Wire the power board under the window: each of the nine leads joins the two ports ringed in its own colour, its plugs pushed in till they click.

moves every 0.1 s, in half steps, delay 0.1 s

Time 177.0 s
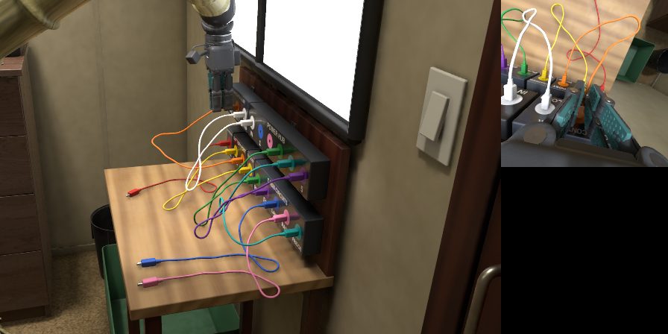C525 R485607563506600501468501595012e460510452

hold
R502502502500500498500
hold
R502502500502500498500
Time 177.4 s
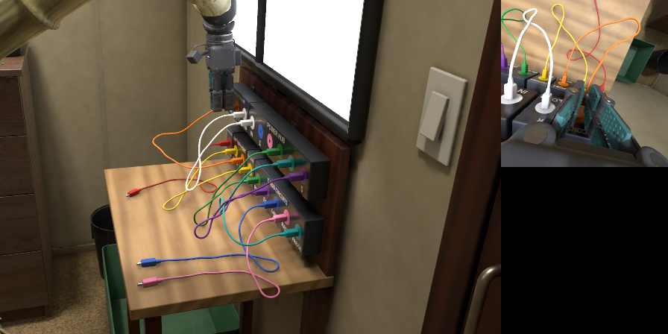C525 R486607563506600501468501595012e460509452

hold
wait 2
R500500500
hold
hold
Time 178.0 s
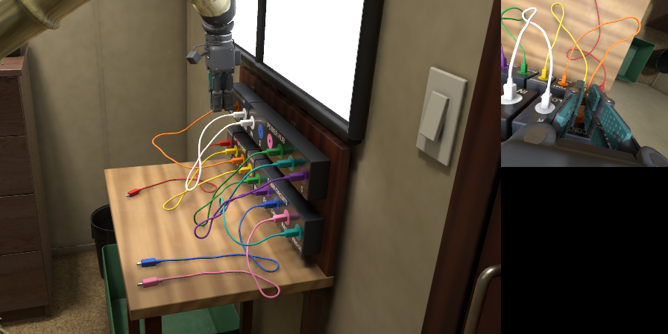C525 R486607563506600502468500595012e460509451

hold
R500500500500500500514
hold
hold
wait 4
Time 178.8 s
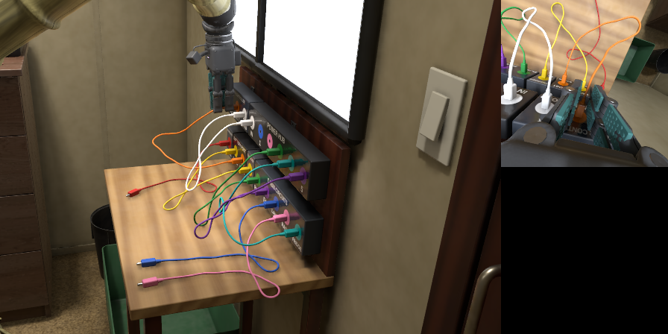C525 R486607563506600502468500595026e460510451

hold
R498498502
R492496500500500498500
R482490495
R466482487500492498500
